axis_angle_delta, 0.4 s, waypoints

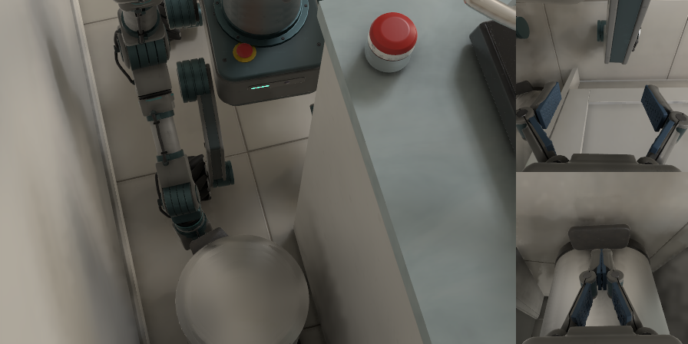R 430 -207 99, 35 13 -93, -33 94 1, 0. L 245 123 322, 0 0 -100, 0 100 0, 96. Base. Camera 944 -212 1910, -36 8 -93, 19 98 1

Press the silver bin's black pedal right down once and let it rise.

right position: 0.3 0.1 -0.9; rotation: -0.57 0.01 -0.82 0.1
left position: 0.0 0.0 0.0
base: 0.0 0.0 0.0
